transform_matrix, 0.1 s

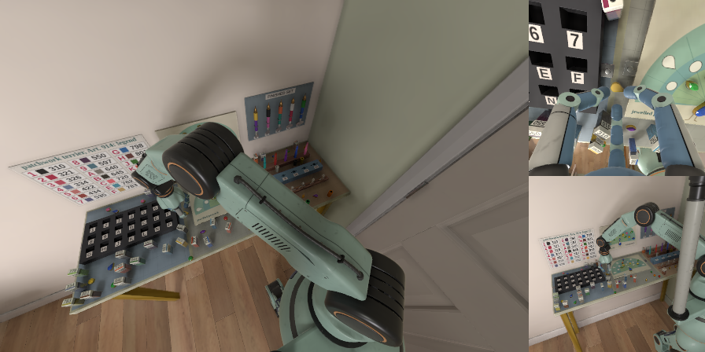R 478 362 847, 0 0 -100, -38 -93 0, 24, tips 0 -20 147, 18 10 147, -17 10 146. Base. Camera 38 180 1532, 54 -25 -81, -42 -91 0
matrix: 0.927 -0.376 -0.001 0.478 -0.376 -0.927 -0.002 0.362 0.000 0.003 -1.000 0.847; gripper: 0.024; thumb: 0.000 -0.020 0.147; index: 0.018 0.010 0.147; middle: -0.017 0.010 0.146
base: 0.000 0.000 0.000

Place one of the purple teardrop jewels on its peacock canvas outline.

matrix: 0.922 -0.388 0.002 0.478 -0.388 -0.921 0.025 0.362 -0.008 -0.024 -1.000 0.844; gripper: 0.021; thumb: 0.000 -0.018 0.146; index: 0.015 0.009 0.146; middle: -0.015 0.009 0.146
